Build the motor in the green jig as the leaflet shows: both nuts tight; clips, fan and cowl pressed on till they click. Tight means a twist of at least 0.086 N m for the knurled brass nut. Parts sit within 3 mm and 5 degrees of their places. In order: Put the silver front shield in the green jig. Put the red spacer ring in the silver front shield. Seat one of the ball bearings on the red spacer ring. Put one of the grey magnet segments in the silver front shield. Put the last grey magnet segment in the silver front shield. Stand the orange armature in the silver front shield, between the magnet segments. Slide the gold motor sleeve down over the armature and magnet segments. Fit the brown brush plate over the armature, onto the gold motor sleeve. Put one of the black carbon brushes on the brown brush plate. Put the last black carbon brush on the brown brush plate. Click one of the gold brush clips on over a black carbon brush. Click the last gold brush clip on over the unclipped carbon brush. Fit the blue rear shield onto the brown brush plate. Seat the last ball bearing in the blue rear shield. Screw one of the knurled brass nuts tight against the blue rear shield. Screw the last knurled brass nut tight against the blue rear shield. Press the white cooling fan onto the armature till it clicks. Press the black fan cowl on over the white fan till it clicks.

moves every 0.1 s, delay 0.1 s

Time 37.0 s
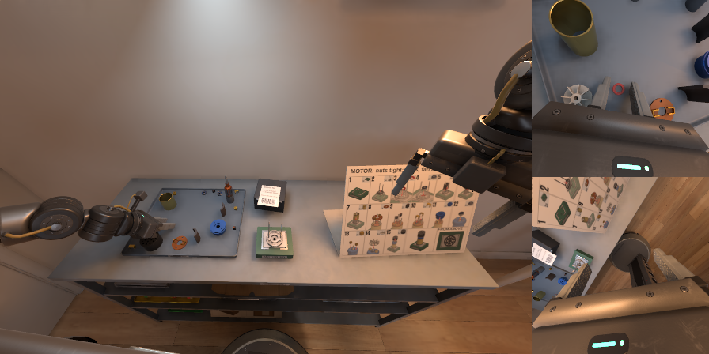C543 R576566299500600500570500428110e627491262 L412645343529581552587500451034e347560272

hold
L500503500500500500500
hold
hold
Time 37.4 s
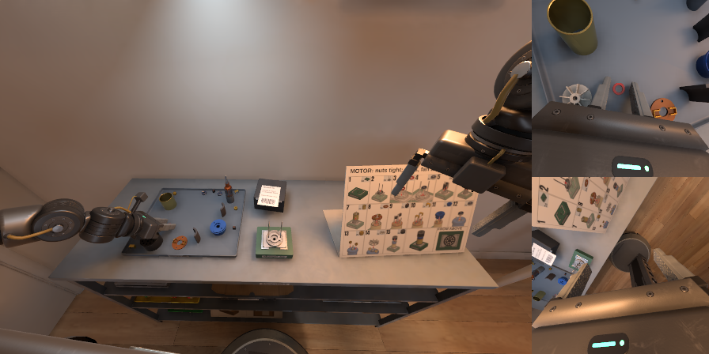C542 R576566299500600500570500428110e627491262 L412645344529580552587500451034e347560273

L500501500
L500500500
L500499500
hold
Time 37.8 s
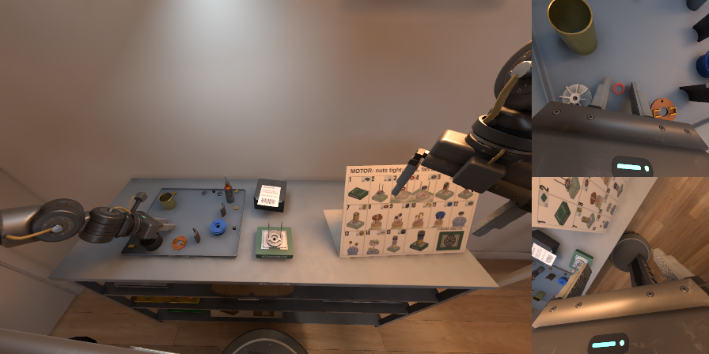C543 R576566299500600500570500428110e627491262 L412645343529580552587500451034e347560272

hold
L500500500500500500466
hold
L500500500
hold
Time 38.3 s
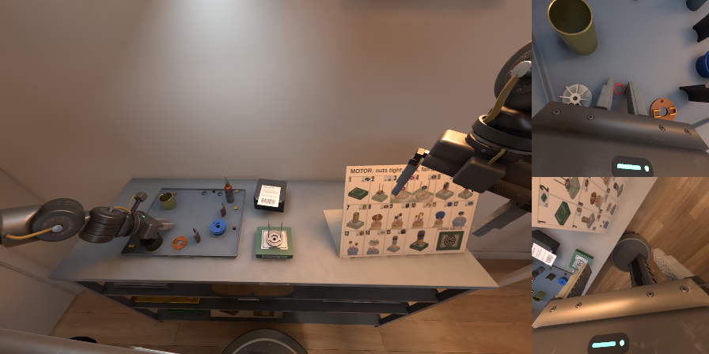C543 R576566299500600500570500428110e627491262 L412645343529580552587500451021e347560272

hold
hold
L502495500
L505490499500502500500
L514483497500505500500e501493504
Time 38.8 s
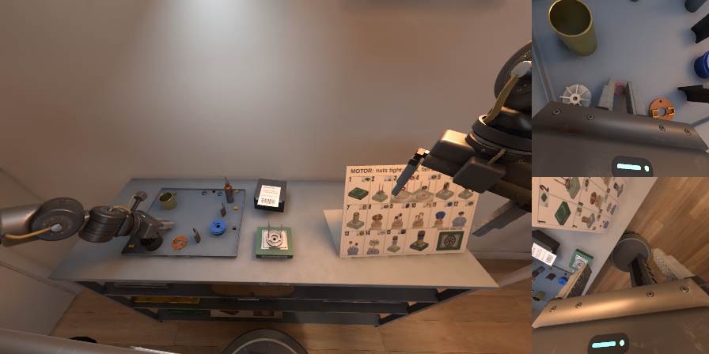C543 R576566299500600500570500428110e627491262 L412644343529580552587500451020e347560272

L525478495500507500500
L536475494500510500500
L545474493500514500500
L549475492499515500500
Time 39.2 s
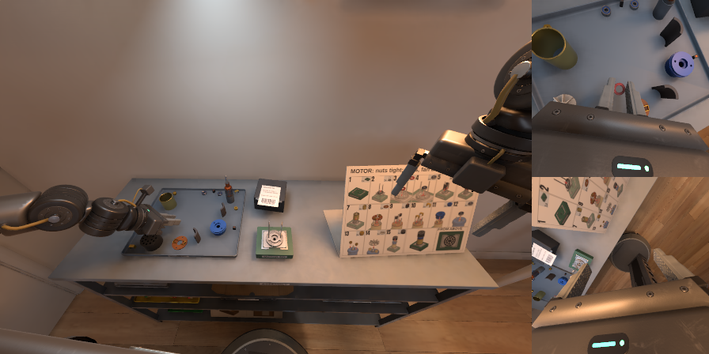C543 R576566299500600500570500428110e627491262 L422636342534580549582500442020e348557276

L551475491499516500500e518485536
L552476491500516500500e521484538
L551478490500516500500e525484540
L552480490500516500500e527484539
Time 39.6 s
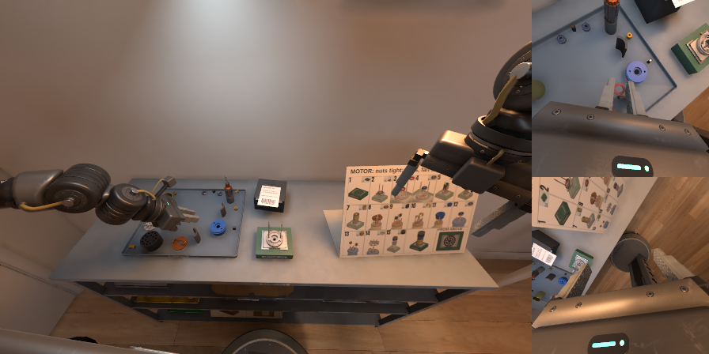C543 R576566299500600500570500428110e627490262 L445624337545580539565500424020e355551290

L553480490500517500500e533482541
L553481490499517499500e535482538
L553481489499517499500
L553483489500516499500
